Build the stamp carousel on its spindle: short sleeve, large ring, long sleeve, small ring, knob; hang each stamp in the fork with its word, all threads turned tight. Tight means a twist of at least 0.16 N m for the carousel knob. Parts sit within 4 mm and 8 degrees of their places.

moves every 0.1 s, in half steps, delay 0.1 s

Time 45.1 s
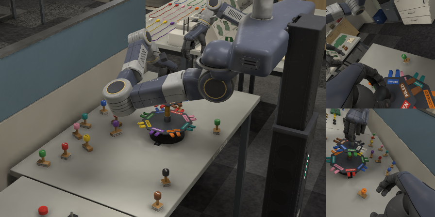C528 R538695734510597476407500462042t515518624i523576626m506575626r490540566l479539560e620672726 L508698665499600500414499449025t517473625i524434625m506434625r490457556l478458551e472667582

L500498502500602500500
L500496502502600500500e527452592
L502496502500588500500e526436576
L502496502500572500500e524430560
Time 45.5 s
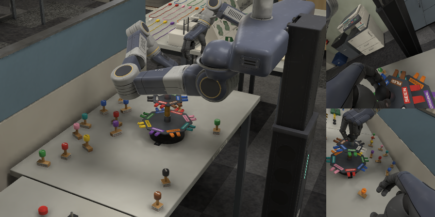C528 R538695734510597476407500462042t515518624i523576626m506575626r490540566l479539560e620672726 L508698665500600500402500522024t517473624i524434625m506433625r490457556l478458551e477660601

L502490502502544500500e516446536
L502482502e508468518
L500484500t497485496i499508498e502484504
L500492498500500500500e502490506
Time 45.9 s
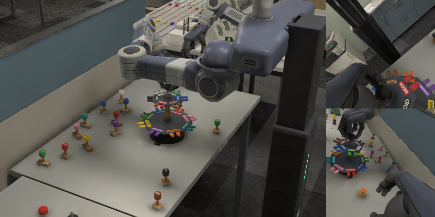C528 R538695734510597476407500462042t515518624i523576626m506575626r490540566l479539560e620671726 L508697666500600500416500554024t516473624i524434625m506433625r490457556l478458551e480650608

hold
L502498498t500484495i499506498
hold
hold
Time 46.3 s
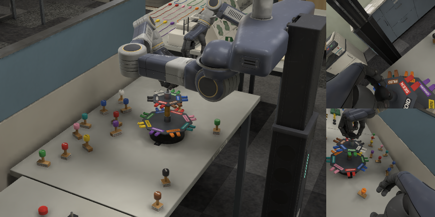C528 R538695734510597476407500462042t515518624i523576626m506575626r490540566l479539560e620672726 L508696666500600500416500554024t514473624i524435625m506433625r490457556l478458551e480648609

Lt502483496
L500500496
hold
hold
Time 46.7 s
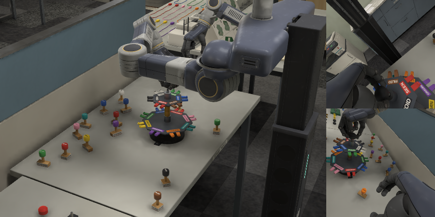C528 R538695734510597476407500462042t515518624i523576626m506575626r490540566l479539560e620672726 L508696666500600500416500554024t514473625i524435624m506433625r490457556l478458551e480648609

L502498496
hold
L502496496500498500500
L502494496500492500500
L502492496500478500500
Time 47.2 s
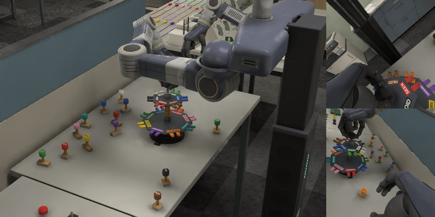C528 R538695734510597476407500462042t515518624i523576626m506575626r490540566l479539560e620672726 L508696666500600500415500552024t514473625i524435624m506433625r490457556l478458551e480648608

L500496496500458500500
L500498496500440500500e474510450
L502498496502422500500
L502500496502412500500t503483495i498506499m500510497e467510414
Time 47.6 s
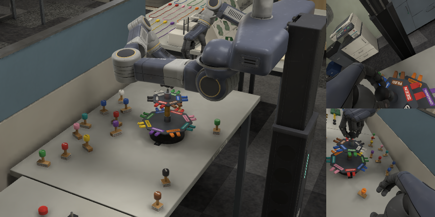C528 R538695734510597476407500462042t515518624i523576626m506575626r490540566l479539560e620671726 L508695666499600500402500518024t514473625i524435625m506433625r490457556l478458551e476650601

L502500494500410498500
L504498496500408498500e479496418
L504498498502408500500
L502498496500410500500e488468428
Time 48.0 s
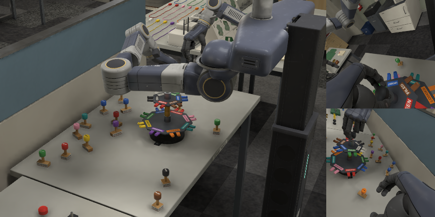C528 R538695734510597476407500462042t515518624i523576626m506575626r490540566l479539560e620672726 L508695665500600500413500451024t516473624i523434625m505433625r490457556l478458551e470651583

L502498494500410500500t500484495
L502498496502414500500e502422458
L504498498502424500500e510406482
L504498498500432498500
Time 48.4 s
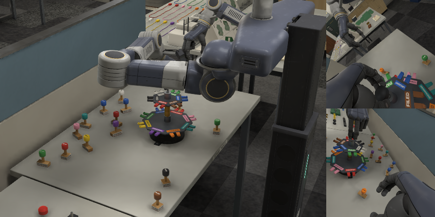C528 R538695734510597476407500462042t515518624i523576626m506575626r490540566l479539560e620672726 L508695665499600500466500406024t516473624i523434625m505433625r490457556l478458551e469634570

L504500496500434498500e514440510
L502500496500432500500e504488520
L502498498500434500500e494528528
L500496498502446500500
